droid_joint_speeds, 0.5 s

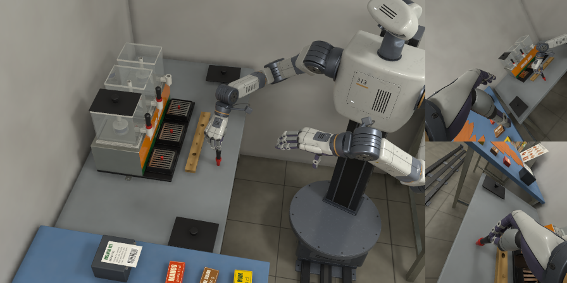R joints -32 36 39 117 59 -67 -19, 348 -483 116, 0 -1 -100, 99 11 0, 0, tips 15 41 124, 23 51 125, 6 51 124, -10 41 60, -21 40 54. L joints 84 7 -42 69 97 -82 -31, 572 -87 525, 0 -36 -93, 0 93 -36, 96, tips 15 12 123, 21 -106 124, 4 -106 125, -13 -107 122, -28 -104 102. Torso joints 688. Base. Camera 1471 165 1527, -59 -35 -73, -52 85 1

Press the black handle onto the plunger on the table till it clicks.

[0.02, -0.02, -0.07, -0.09, -0.02, 0.07, -0.06, 1.00, 0.000, 0.003, -0.001, -0.001, -0.004, 0.000, 0.000, 0.000, 0.000, 0.000, 0.000, 0.000, 0.000, 0.000, 0.000, 0.01, -0.03, -0.01, -0.05, 0.00, 0.00, -0.02, 0.00, 0.000, 0.000, 0.000, 0.000, 0.000, 0.000, 0.000, 0.000, 0.000, 0.000, 0.000, 0.000, 0.000, 0.000, 0.000, -0.002, 0.000, 0.000, 0.000]
